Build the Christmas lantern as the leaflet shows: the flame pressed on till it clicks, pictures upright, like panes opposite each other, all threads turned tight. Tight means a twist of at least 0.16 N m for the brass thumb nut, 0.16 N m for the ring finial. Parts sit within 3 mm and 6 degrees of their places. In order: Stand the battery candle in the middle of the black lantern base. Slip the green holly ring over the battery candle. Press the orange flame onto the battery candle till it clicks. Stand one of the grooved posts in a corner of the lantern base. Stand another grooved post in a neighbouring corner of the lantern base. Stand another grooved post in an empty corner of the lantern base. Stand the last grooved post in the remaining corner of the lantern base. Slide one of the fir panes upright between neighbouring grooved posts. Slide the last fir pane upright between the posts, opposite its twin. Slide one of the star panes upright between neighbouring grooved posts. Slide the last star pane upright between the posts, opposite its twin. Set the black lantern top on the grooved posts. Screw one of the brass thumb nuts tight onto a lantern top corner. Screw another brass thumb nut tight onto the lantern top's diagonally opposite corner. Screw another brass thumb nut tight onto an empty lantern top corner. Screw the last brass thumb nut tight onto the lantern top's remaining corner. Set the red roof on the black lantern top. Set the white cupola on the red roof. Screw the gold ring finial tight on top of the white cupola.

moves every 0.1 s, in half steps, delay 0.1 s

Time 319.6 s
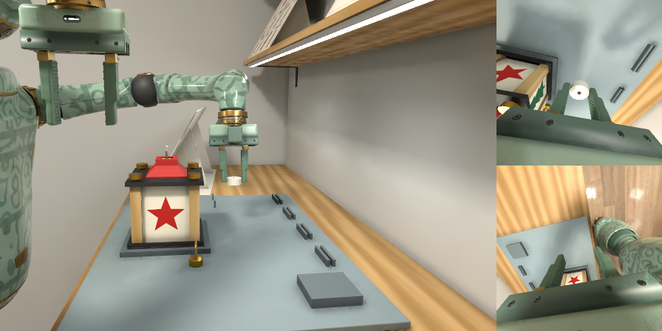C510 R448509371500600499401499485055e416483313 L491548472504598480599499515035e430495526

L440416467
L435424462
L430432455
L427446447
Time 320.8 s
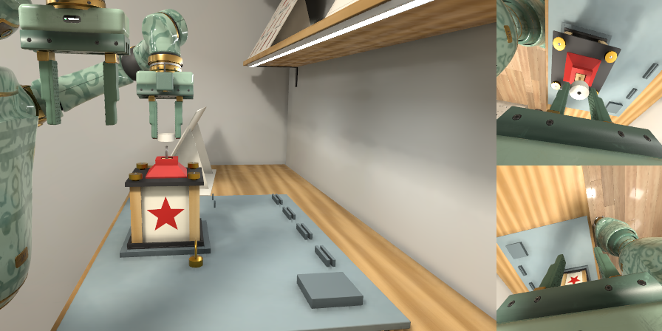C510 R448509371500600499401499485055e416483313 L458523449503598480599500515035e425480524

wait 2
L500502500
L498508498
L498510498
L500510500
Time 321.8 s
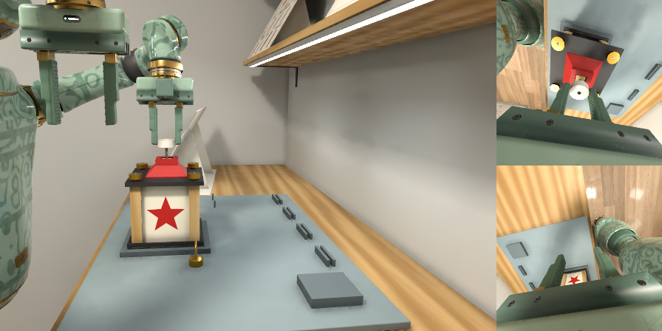C510 R448509371500600499401499485055e416483313 L458526448503598480599500515035e426482524

L500508500
L500510500
L498510500
L498510502
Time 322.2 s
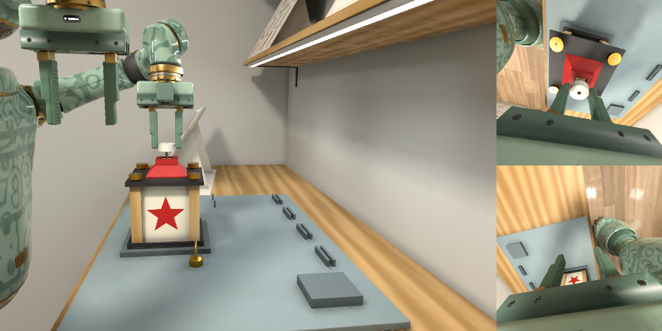C510 R448509371500600499401500485055e416483313 L458528448503598480599500515035e426483524

L498508502
L500508500
L500510500
L498510500
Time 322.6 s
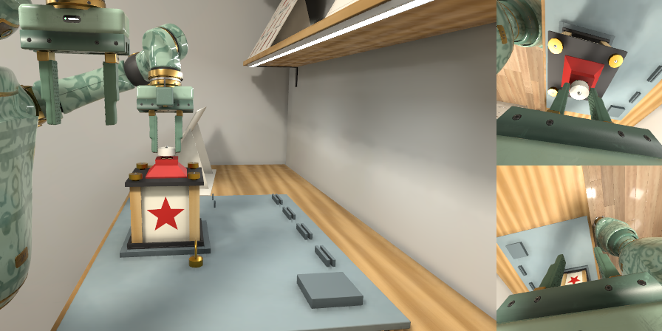C510 R448509371500600499401500485055e416483313 L458530448503598480599500515035e427484525

L498506500
L500502500
L500502500
hold
hold
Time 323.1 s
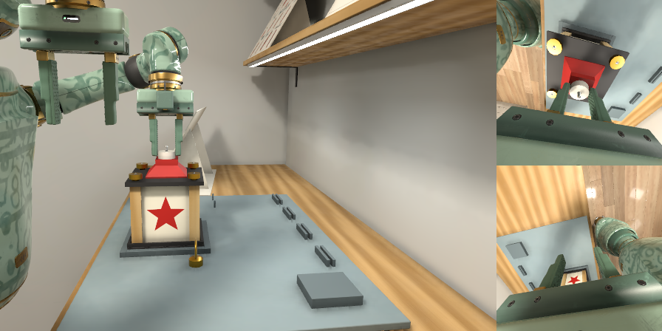C510 R448509371500600499401500485055e416483313 L458531448503598480599500515035e427485525

L500500500
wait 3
L500500500500500500510
hold
hold
L498498500
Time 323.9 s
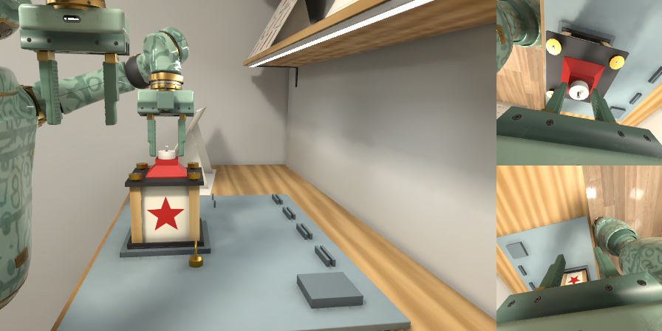C510 R448509371500600499401500485055e416483313 L458531448503598480599500515045e427485525

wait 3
L498486500
L500474500
L503466492
L507468481
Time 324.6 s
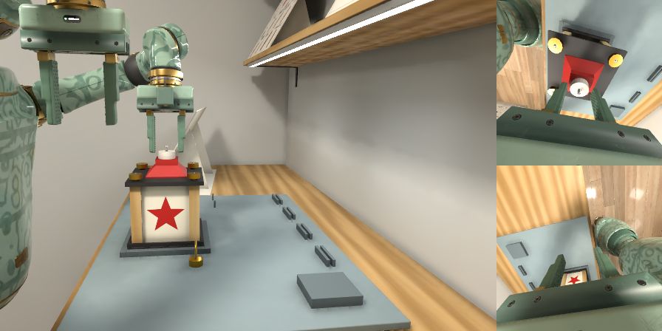C510 R448509371500600499401499485055e416483313 L458529448503598480599500515045e426483525

L521480457
L532498436
L537528425
L537554425504500501500
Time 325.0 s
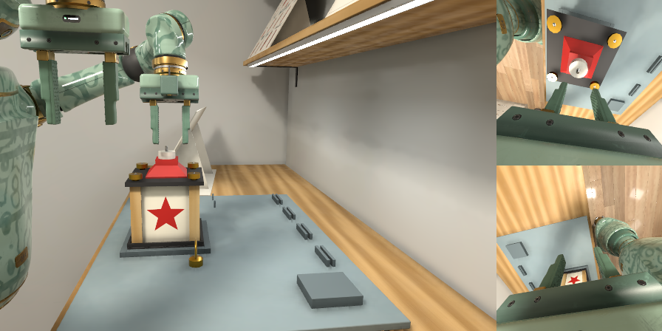C510 R448509371500600499401500485055e416483313 L462524442503598480599500515045e429481515

L536572433510502499500
L534584444516504500500
L531592454518504501500
L528594464520502501500
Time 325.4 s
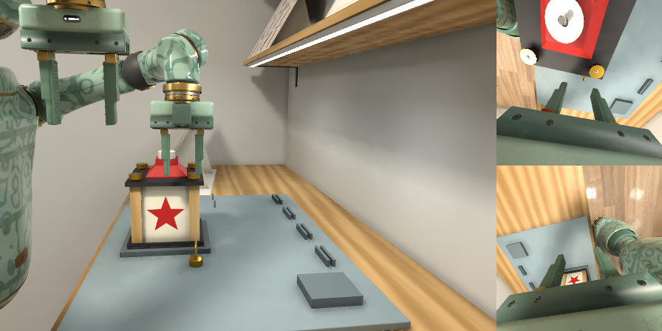C510 R448509371500600499401500485055e416483313 L471539425501599487599501513045e434487495

L522586473516502500500
L517572480510502499500
L512552490506502499500
L507532495
